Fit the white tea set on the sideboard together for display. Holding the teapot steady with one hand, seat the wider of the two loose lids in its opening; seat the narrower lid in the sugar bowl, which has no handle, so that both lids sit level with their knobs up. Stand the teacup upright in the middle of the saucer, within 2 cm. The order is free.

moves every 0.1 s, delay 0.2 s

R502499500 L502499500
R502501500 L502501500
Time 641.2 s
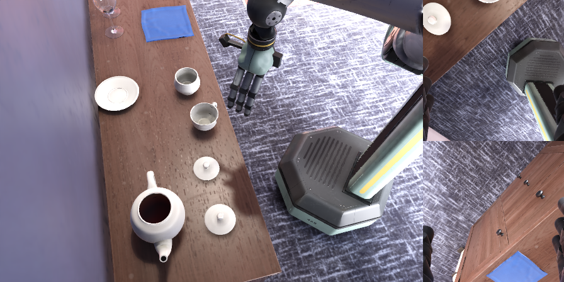C558 R550656486500600499449499414126t500425645i523574647m500574647r477574647e614569526 L528658388501600500550500586126t500576645i523426647m500426647r477426647e582563339

R501506500e499507499 L501506501e498507501
R501513501e499515499 L501512501e498514502
R501519501e499521499 L501518500e499520501
R502523500e498523500 L501523500e498522501
R502526500e497524501 L502526500e496523500
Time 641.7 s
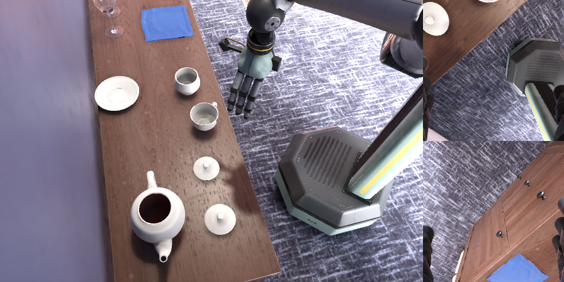C558 R550659486500600499449499414126t500425645i523574647m500574647r477574647e614572526 L528661388501600500550500586126t500576645i523426647m500426647r477426647e582566339

R502522500e498522500 L502522500e497521500
R501519501e499520499 L502518501e499520501
R501518501e500520499 L502517501e499520501
R502520500e499522499 L502519500e498521501
R502520500e499522499 L501520500e498521501
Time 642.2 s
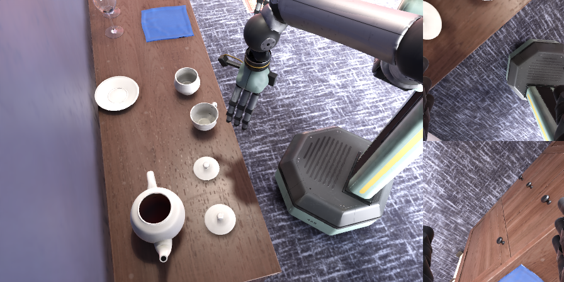C558 R550673486500600499449499414126t500425645i523574647m500574647r477574647e614584527 L528675388501600500550500586126t500576645i523426647m500426647r477426647e581578339

R501521500e499522499 L501521500e498521501
R501520501e499522499 L501520500e499521501
R501519500e499521499 L501518500e499520501
R502520500e499521499 L502519501e499520501
R502519500e499521499 L502519501e498520501
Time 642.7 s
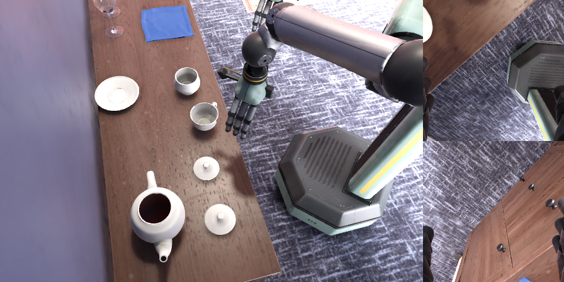C558 R550683486500600499449499414126t500425645i523574647m500574647r477574647e614595527 L528685388501600500550500586126t500576645i523426647m500426647r477426647e581589339

R501517501e500520499 L501518500e499520501
R501513501e501518497 L501513500e502518502
R502507500 L501506500e501510502
hold
hold
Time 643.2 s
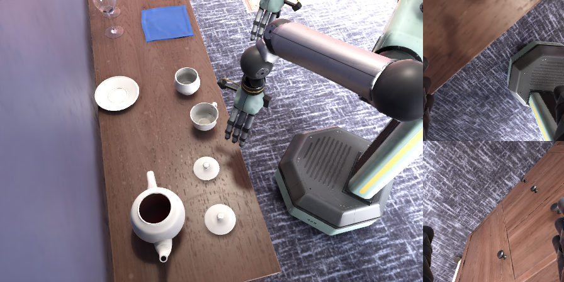C558 R550693486500600499449499414126t500425645i523574647m500574647r477574647e614606527 L528695388501600500550500586126t500576645i523426647m500426647r477426647e582600339

hold
hold
hold
L499499502500498502500t500496500i500504500m500504500r500504500
L496499503501496505500t500493500i500507500m500507500r500507500
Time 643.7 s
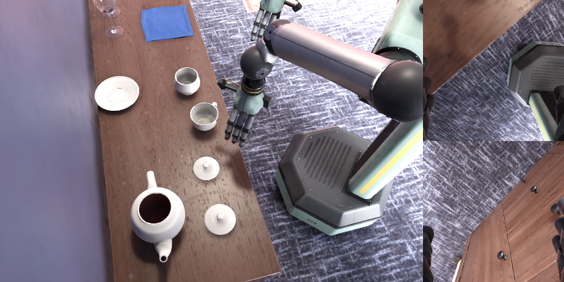C558 R550693486500600499449499414126t500425645i523574647m500574647r477574647e614607526 L528695388501600500550500586126t500576645i523426647m500426647r477426647e582601339

L492498505502495508500t500494500i500505500m500505500r500505500
R501499500 L490498506502493509500i500504500m500504500r500504500
L487498507502491511500t500497500i500504500m500504500r500504500
L485499508503490513500
L484499509503490513500t500497500
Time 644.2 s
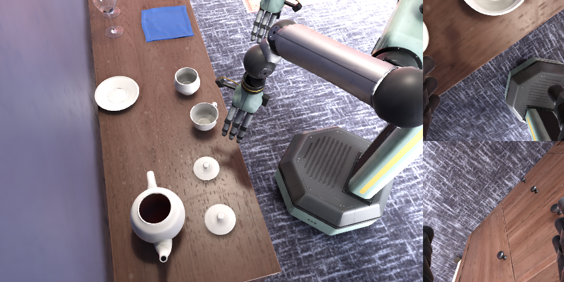C558 R550693486500600499449499414126t500425645i523574647m500574647r477574647e614607526 L524695390489599502542503591118t500569645i523433647m500433647r477433647e582602337

L484498508503490513500t500494502i500503501m500503501r500503501
L485499508503490513500t500501500i500500499m500500499r500500499
L485499509503490514500t500500499i500500499m500500499r500500499
L485500509503490514500t500492501i500504500m500504500r500504500
L484500508503490513500t500499499i500499500m500499500r500499500
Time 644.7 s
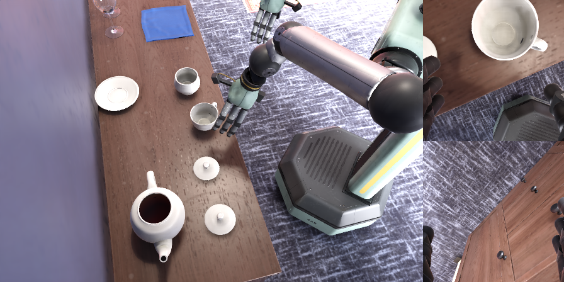C558 R550693486500600499449499414126t500425645i523574647m500574647r477574647e614607526 L514695395465594502522506597111t500566646i523437647m500437647r477437647e581604336

L484500509503489513500
L484500509503489513500
L486501509503491513500
L487502507503492512500e482501515
L490503506502493510500t500501500e481505513
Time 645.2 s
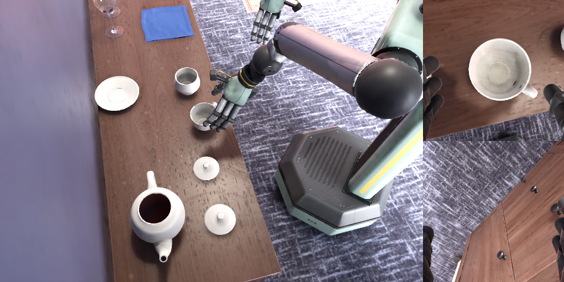C558 R550693486500600499449499414126t500425645i523574647m500574647r477574647e614607526 L504695399444583498502504600110t500564645i523437647m500437647r477437647e576602341

L493503505502494507500e483505511
L496503503501496505500e488503510
L498502502501498504500
L500501501500499502500
hold
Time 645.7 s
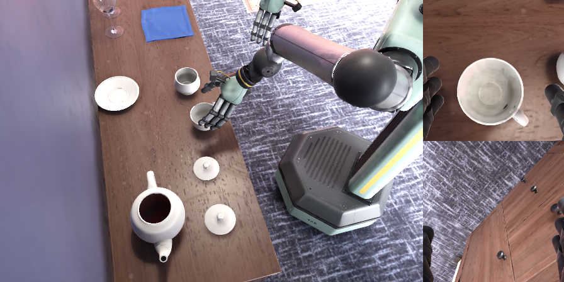C558 R550693486500600499449499414126t500425645i523574647m500574647r477574647e614607526 L499697401433574493491500600112t500566645i523436647m500436647r477436647e568603348

hold
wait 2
L502498500
L502497500
hold
hold
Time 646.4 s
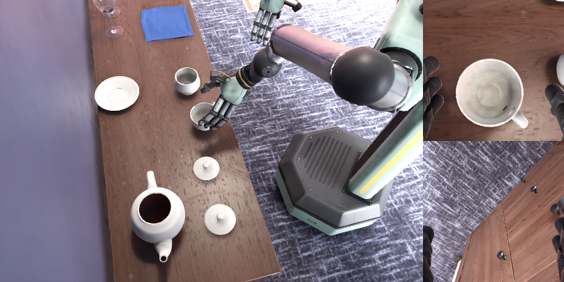C558 R550693486500600499449499414126t500425645i523574647m500574647r477574647e614607526 L499697401432573493490500599112t500566645i523436647m500436647r477436647e567603349

L502499500
hold
L501503500t500496500i500503500m500503500r500503500
L500512499t500495500i500505500m500505500r500505500
L500519499t500495500
L500523499i500505500m500505500r500505500
L500521500t500498500i500505500m500505500r500505500
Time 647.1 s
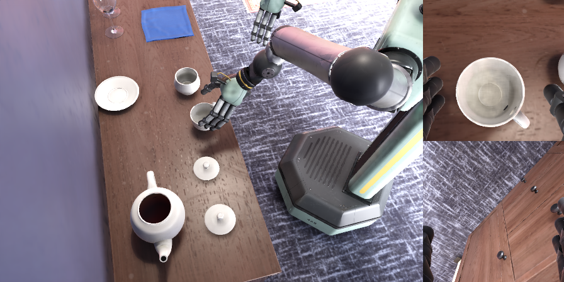C558 R550693486500600499449499414126t500425645i523574647m500574647r477574647e614607526 L498699401432573493490500599107t500563645i523439647m500439647r477439647e566604349

L501515500t500498500i500505500m500505500r500505500
L502508500t500497500i500505500m500505500r500505500
Lt500497500i500505500m500505500r500505500
L501499500t500496500i500505500m500505500r500505500
Lt500496500i500505500m500505500r500505500
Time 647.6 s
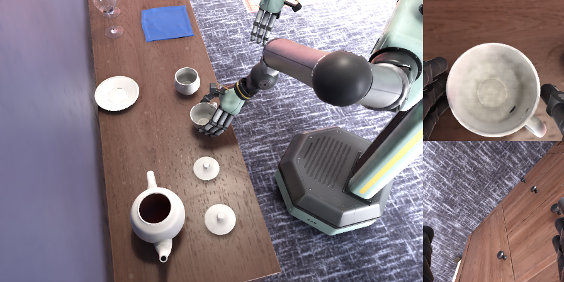C558 R550693486500600499449499414126t500425645i523574647m500574647r477574647e614607526 L498709401432573493490500599096t500559645i523446647m500446647r477446647e560607351

Lt500496500i500505500m500505500r500505500
Lt500496500i500505500m500505500r500505500
Lt500495500i500505500m500505500r500505500
Lt500495500i500505500m500505500r500505500
Lt500495500i500505500m500499500r500505500
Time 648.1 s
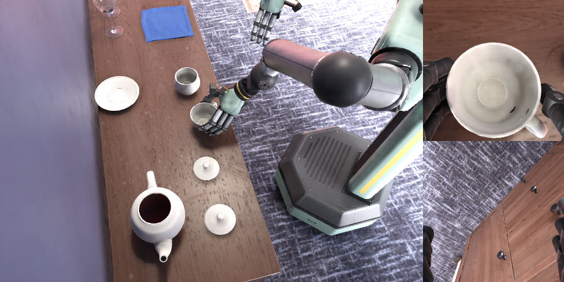C558 R550693486500600499449499414126t500425645i523574647m500574647r477574647e614607526 L498709401432573493490500599085t500555645i523453647m500452647r477453647e560608351

Lt500495500i500505500m500498500r500505500
Lt500501500i500500501r500505500
L501497501t500501500i500499500r500505500
L501492501t500499500i500501500m500501500r500501500
L500485501t500493500i500503500m500503500r500501500
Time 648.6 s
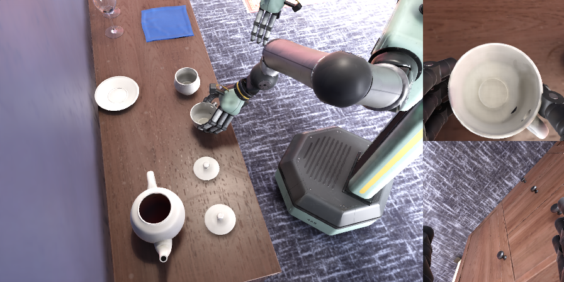C558 R550693486500600499449499414126t500425645i523574647m500574647r477574647e614607526 L498709401432573493490500599080t500551645i523455647m500453647r477459647e560608351

L493479503500502501500t500488500i500505500m500505500r500502500
L482478507500503501500t500485500i500506500m500507500r500505500
L470480512500504500500t500487500m500508500
L461484517500505500500t500488499i500504499m500511499r500507499
L455488519500506500500i500504499r500508499
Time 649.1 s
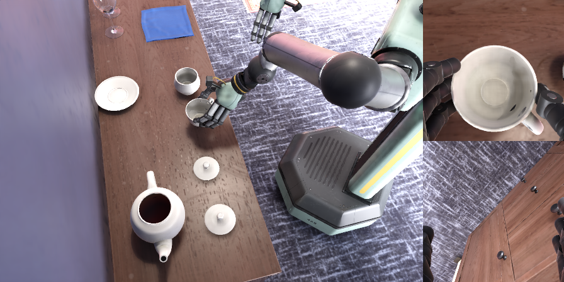C558 R550693486500600499449499414126t500425645i523574647m500574647r477574647e614607526 L494702402432573495492500600079t500549645i523459647m500452647r477459647e563606349

L453492519500506501500r500506499
L454494518500506501500m500511500
L454496519501506501500e478514516
L454497519501506501500e476519515
L454499518500506500500e475522517
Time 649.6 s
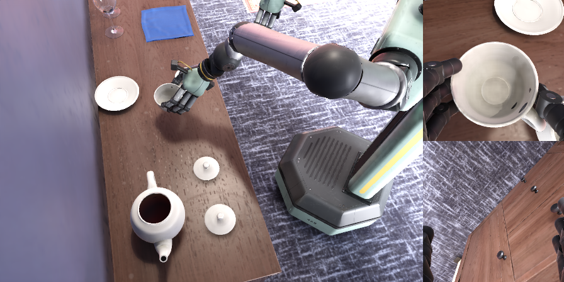C558 R550693486500600499449499414126t500425645i523574647m500574647r477574647e614607526 L472697411432573500501501600078t500548645i523459646m500453646r477462646e556608357

L454500518500506500500e476522521
L454502518501505501500e478519527
L456502518501505501500e480516531
L459502517500505501500e481517533
L465503515500505501500
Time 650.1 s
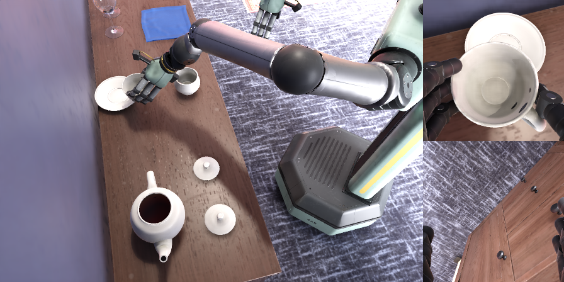C558 R550693486500600499449499414126t500425645i523574647m500574647r477574647e615607526 L443698421433574508512500599078t500548645i523459646m500453646r477462646e544618367

L472504512500504501500
L480503509501503501500
L488503506
L494502503
hold
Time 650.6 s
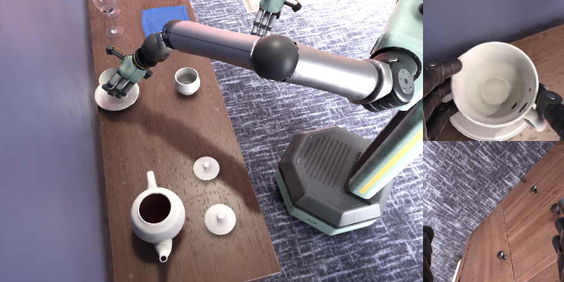C558 R550693486500600499449499414126t500425645i523574647m500574647r477574647e615606526 L425700428434574514520500598078t500548645i523459646m500453646r477462646e536625382

L501498500500500501500
hold
hold
L503499499499500501500
L504500498498500502500
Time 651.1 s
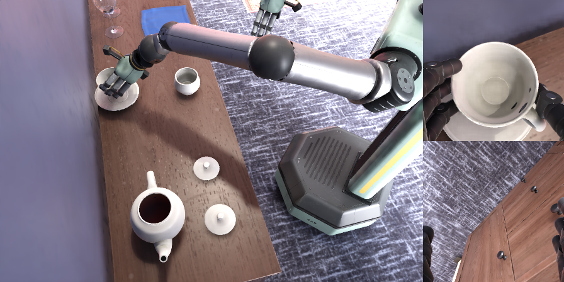C558 R550693486500600499449499414126t500425645i523574647m500574647r477574647e615606526 L423701429433573514521500598078t500548645i523459646m500453646r477462646e536627383

L505501497497500503500
L506501497496500504500
L506501497496500504500e499502498
L504502498497500503500e498506497
L503504499e497507500
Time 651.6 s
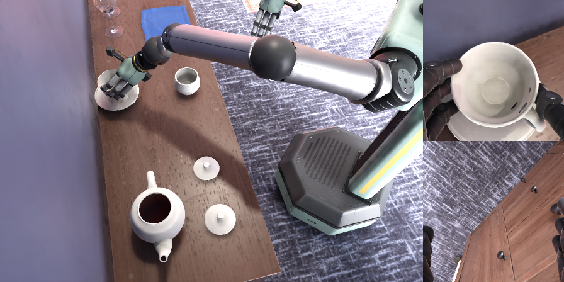C558 R550693486500600499449499414126t500425645i523574647m500574647r477574647e615607526 L424702428430571511521505598078t500548645i523459646m500453646r477462646e536626382

L502504500e497506502
L502504500e497506501
L502503500e497506502
L502502500e497505503
L501501501e498504503
